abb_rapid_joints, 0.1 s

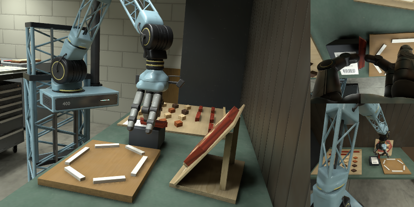R joints -21 27 -21 104 12 52 52, 698 45 109, 0 0 -100, 53 -85 0, 12, tips 0 -19 158, 30 111 168, 0 16 160, -30 111 168. Torso joints 454. Base. Camera 1388 -509 361, -76 62 -21, 62 78 6
MoveAbsJ [-20.5,27.2,-21.3,103.5,12.4,51.5,51.7], vmax, fine, tool0;
g_MoveTo 11.9;
Set_thumb [0.0,-19.4,157.7];
Set_index [30.3,111.3,168.0];
Set_middle [0.0,15.9,160.3];
Set_ring [-30.3,110.7,168.2];
Set_torso [453.6];
Set_base [0.0,0.0,0.0];

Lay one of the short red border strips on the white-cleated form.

MoveAbsJ [-18.4,29.4,-25.0,101.7,15.0,52.0,60.2], vmax, fine, tool0;
g_MoveTo 0.0;
Set_thumb [0.0,-17.0,157.1];
Set_index [30.3,114.8,165.2];
Set_middle [0.0,12.8,159.1];
Set_ring [-30.3,110.6,168.3];
Set_base [-0.1,0.0,0.0];
